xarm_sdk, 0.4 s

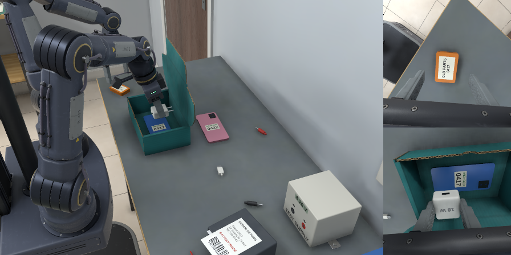R 375 54 110, 24 1 -97, -1 100 1, 41. L 297 385 67, 0 0 -100, 85 53 0, 77. Base. Camera 167 -925 810, 24 75 -61, 95 -32 -2
right.set_servo_cartesian([375.0, 54.5, 109.7, 179.7, 13.9, -179.5])
right.set_gripper_position(316)
left.set_servo_cartesian([297.2, 385.3, 67.5, 179.9, 0.0, 122.0])
left.set_gripper_position(598)
base.move(0.0, 0.0, 0.0)

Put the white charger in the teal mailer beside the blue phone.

right.set_servo_cartesian([376.4, 53.5, 54.1, 179.8, 13.9, -179.5])
right.set_gripper_position(227)
left.set_servo_cartesian([297.0, 384.8, 32.6, 180.1, -0.1, 122.7])
left.set_gripper_position(492)
base.move(0.2, 0.2, 0.0)
